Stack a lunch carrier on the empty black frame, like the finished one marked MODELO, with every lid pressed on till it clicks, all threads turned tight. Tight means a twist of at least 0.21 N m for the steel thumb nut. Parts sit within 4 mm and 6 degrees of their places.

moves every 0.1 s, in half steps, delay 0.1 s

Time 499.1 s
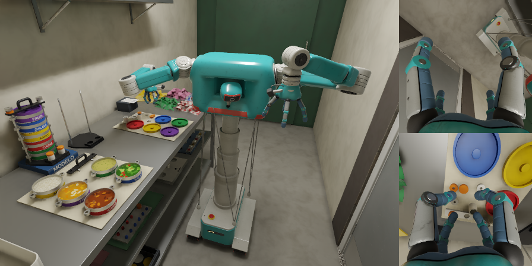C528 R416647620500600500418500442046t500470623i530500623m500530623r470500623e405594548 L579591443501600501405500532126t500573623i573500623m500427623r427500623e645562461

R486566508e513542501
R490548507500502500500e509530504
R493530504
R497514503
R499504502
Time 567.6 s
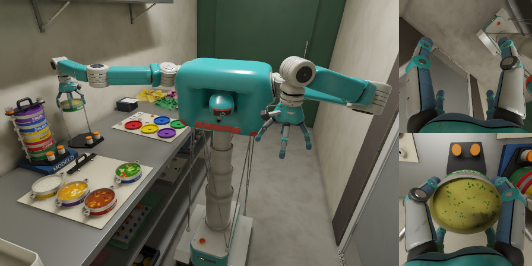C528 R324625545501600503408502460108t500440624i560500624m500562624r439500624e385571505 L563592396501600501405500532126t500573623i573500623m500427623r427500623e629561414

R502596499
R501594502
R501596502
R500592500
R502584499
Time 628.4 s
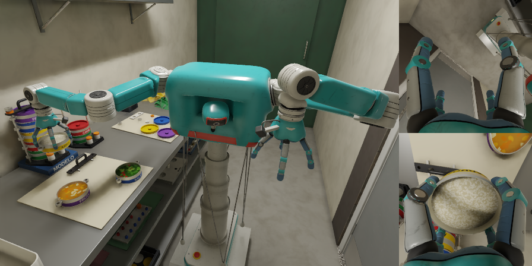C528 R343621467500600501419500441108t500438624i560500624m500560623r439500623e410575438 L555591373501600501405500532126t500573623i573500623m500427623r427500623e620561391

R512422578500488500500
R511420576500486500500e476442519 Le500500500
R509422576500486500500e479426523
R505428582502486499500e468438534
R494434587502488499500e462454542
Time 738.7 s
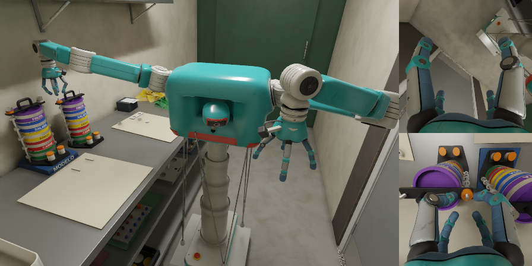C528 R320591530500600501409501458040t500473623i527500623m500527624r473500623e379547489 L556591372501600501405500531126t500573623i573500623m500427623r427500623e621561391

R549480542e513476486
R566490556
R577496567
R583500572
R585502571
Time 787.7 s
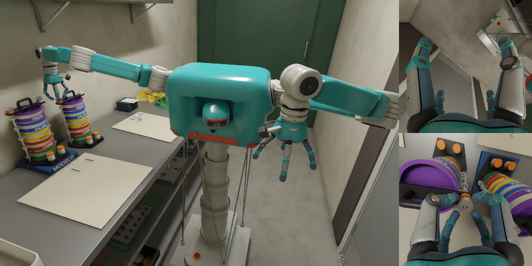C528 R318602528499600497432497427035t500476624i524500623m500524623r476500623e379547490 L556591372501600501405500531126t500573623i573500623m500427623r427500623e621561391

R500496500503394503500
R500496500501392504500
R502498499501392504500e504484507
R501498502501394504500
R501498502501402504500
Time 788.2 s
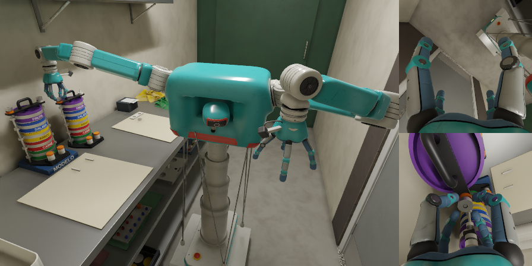C528 R318602528499600497525498403035t500476624i524500623m500524623r476500623e381543492 L556591372501600501405500531126t500573623i573500623m500427623r427500623e621561391

R501502502501428502500
R500504500501456502500
R500500500501480502500
hold
hold
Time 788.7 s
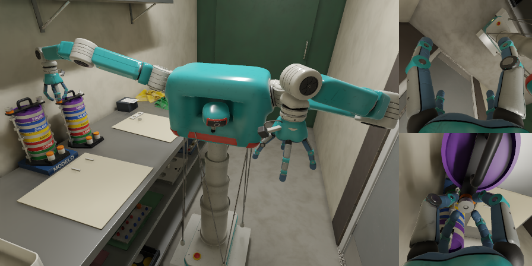C528 R318603528499600497567499426035t500476624i524500623m500524623r476500623e381542493 L556591372501600501405500531126t500573623i573500623m500427623r427500623e621561391

Rt500507499i494500500m500494500r506500500
Rt500509499i492500500m500493500r508500500
Rt500506498i493500498m500493498r507500498
Rt500501500i496500500m500496500r504500500
Rt500503499i496500499m500497499r503500499
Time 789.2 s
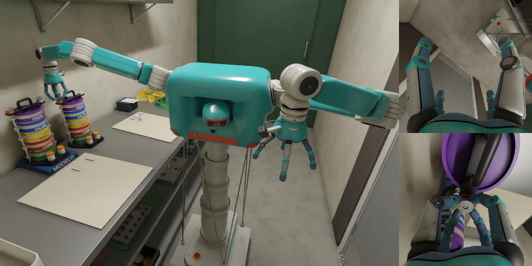C528 R318603528499600498567499426025t500480623i520500624m500519623r481500623e381542493 L556591372501600501405500531126t500573623i573500623m500427623r427500623e621561391

Rt500508497i489500496m500490496r510500496
Rt500514494i482500491m500482491r518500491
Rt500515493i479500489m500480489r520500489
Ri480500489
Rm500481490r518500490
Ri481500490
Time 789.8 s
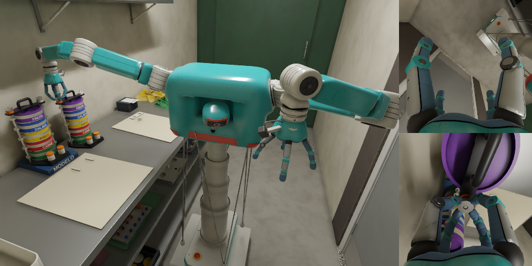C528 R318603528499600498567499426021t500483623i518500623m500518623r483500623e381542493 L556591372501600501405500531126t500573623i573500623m500427623r427500623e621561391

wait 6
R502496499499516498500
R502496499499536498500e500500500
R502496499499564498500
R502496499498590499500
R500496500499604496500
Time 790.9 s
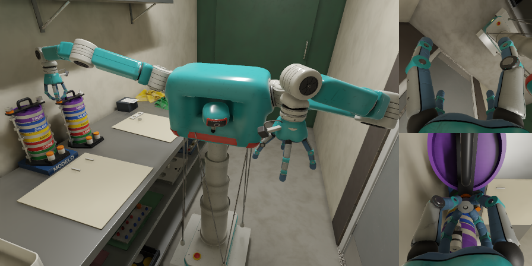C528 R318603528499600498517498402021t500482623i518500623m500517623r483500623e380544491 L556591372501600501405500531126t500573623i573500623m500427623r427500623e621561391

R500496500499606496500e495514495
R502496501497606497500
R502496501497606497500
R502496499499606496500
R502496499499606496500e495510497
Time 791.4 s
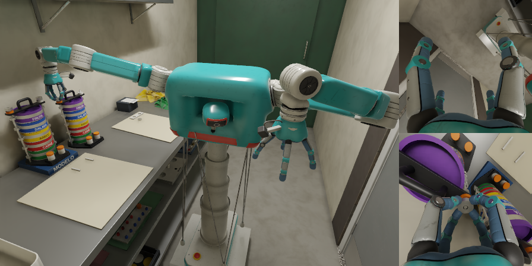C528 R318603528500600498427498432021t500483623i518500623m500518623r483500622e379548489 L556591372501600501405500531126t500573623i573500623m500427623r427500623e621561391

R502496499497606497500
R502496501497606497500
R502496499499606496500
R502496499499606496500e499508496
R502496499499606498500
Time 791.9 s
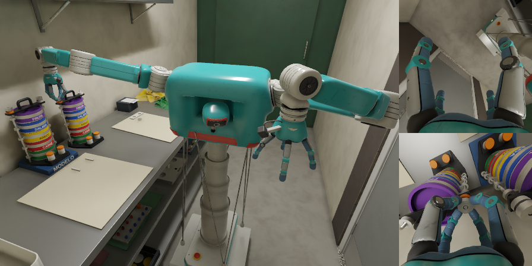C528 R318603528500600498401500515021t500483623i518500623m500518623r483500622e378551489 L556591372501600501405500531126t500573623i573500623m500427623r427500623e621561391

R502496499498606499500
R502496499497606497500
R502496499497606497500i481499490r517499492e498506501
R502496499499606496500
R502496499499606498500
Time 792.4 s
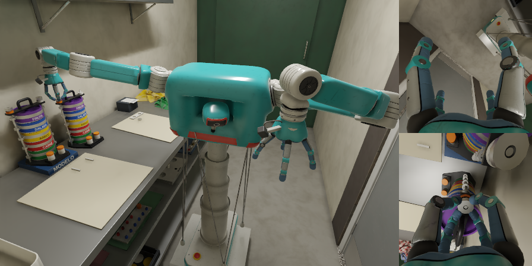C528 R318603528500600498468502595021t500483623i518500623m500518623r483500623e378554488 L556591372501600501405500531126t500573623i573500623m500427623r427500623e621561391

R502496499499606498500e499504496
R502496499499606496500
R502496499497606497500
R500496500498606499500
R502496499499606498500e499504496
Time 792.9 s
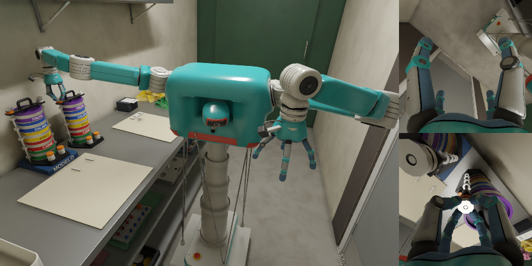C528 R318603528499600497554502584021t500483623i518500623m500518623r483500623e377556487 L556591372501600501405500531126t500573623i573500623m500427623r427500623e621561391

R502498499499606496500
R500498500499606496500
R500496500499606496500
R502496499499606498500e498500499
R502498499499602498500t500511495i485499493m501486494r513499494
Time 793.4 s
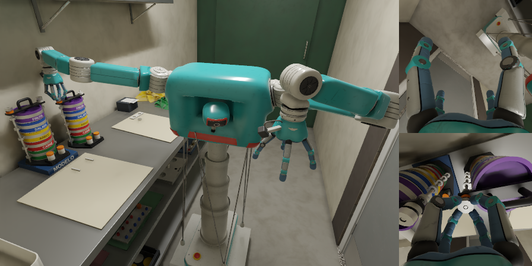C528 R318603528500600498600500501021t500483623i518500623m500518623r483500623e377558487 L556591372501600501405500531126t500573623i573500623m500427623r427500623e621561391

R502496499499576498500t500504498i495500498m500495498r505500498
R500496500499548498500t500499500i501500500m500501500r499500500
R501498502499524498500t500498500i502500500m500502500r498500500
R502498501500508500500t500497500i503500500m500503500r497500500
Rt500496500i503500500m500504500r496500500
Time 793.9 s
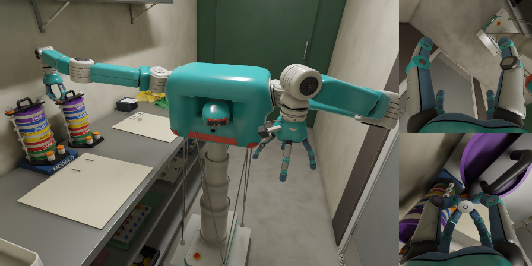C528 R318603527499600498592500460028t500479623i521500623m500520623r480500623e377558487 L556591372501600501405500531126t500573623i573500623m500427623r427500623e621561391

Rt500496500i504500500m500504500r495500500
Ri504500500
Ri505500500
R499498504m500501500
R500498506i505500500
hold
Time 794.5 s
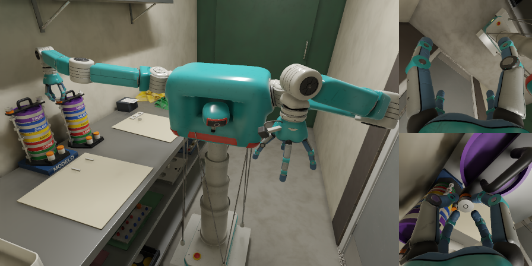C528 R318603527499600498592500461035t500476623i522500622m500524623r476500623e377558487 L556591372501600501405500531126t500573623i573500623m500427623r427500623e621561391

Ri506500501
hold
Ri507500502
R502496506500492500500
R502490506500476500500i508500502
R500488506501452502500
R500490506499424502500i507500502e500488508
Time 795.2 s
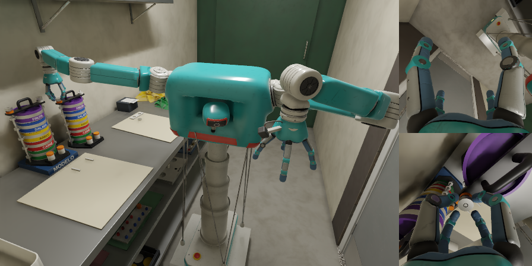C528 R318601528500600498599500486035t500476623i528500623m500524623r476500623e377558487 L556591372501600501405500531126t500573623i573500623m500427623r427500623e621561391

R501494504499408502500e503488503
R501496502501402504500i497500500
R500496500501402504500i495500499
R500496500501402502500
R501496502501402502500e502490501
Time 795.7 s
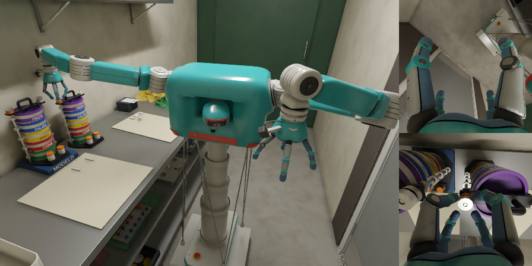C528 R318601528500600498578502563035t500476624i526500624m500524623r476500623e377556488 L556591372501600501405500531126t500573623i573500623m500427623r427500623e621561391

R501496502501400504500
R502496501499400504500i499500500
R501496502501402504500
R501496502501402504500e502488501
R501496502501402502500
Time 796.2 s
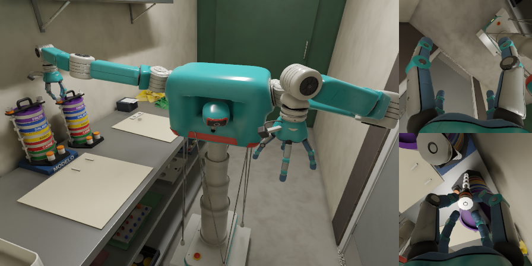C528 R318600528499600498496502600035t500476624i525500623m500524623r476500623e378553488 L556591372501600501405500531126t500573623i573500623m500427623r427500623e621561391

R501494502501402502500
R501496502501402504500
R501494502501414502500e503488503
R501492502501438502500
R501492502501466502500
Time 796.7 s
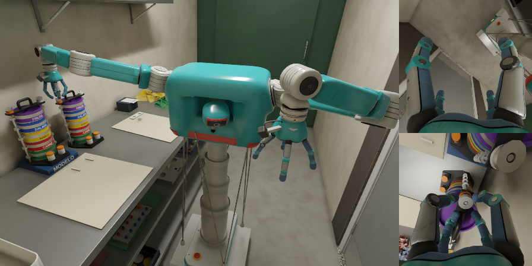C528 R318599528499600498424501565035t500476624i525500623m500524623r476500623e378551489 L556591372501600501405500531126t500573623i573500623m500427623r427500623e621561391

R501494502500486500500
R500496500
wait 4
R500498500
hold
R500498500
hold
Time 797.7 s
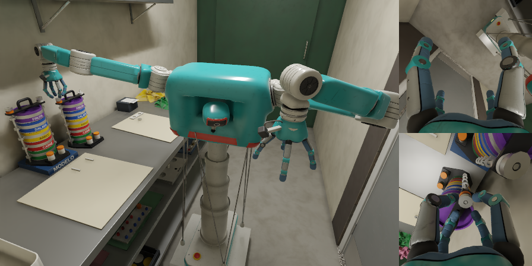C528 R318599528500600497422501562035t500476624i525500623m500524623r476500623e378551489 L556591372501600501405500531126t500573623i573500623m500427623r427500623e621561391

hold
R501480502t500498500i502500500m500503500r497500500
R501464502
R506460507r498500500
R513468515
R527482530
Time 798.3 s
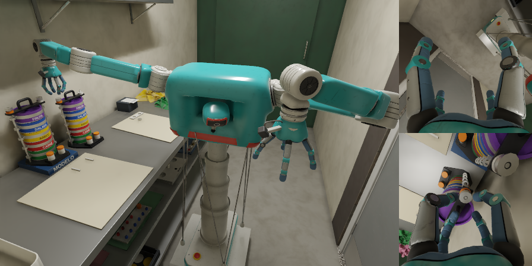C528 R319592529500600498422501562039t500474624i526500623m500526623r474500623e379548490 L556591372501600501405500531126t500573623i573500623m500427623r427500623e621561391

R540492545
R555496561e506484498
R567498574e505486503
R575500580e501492510
R573502581
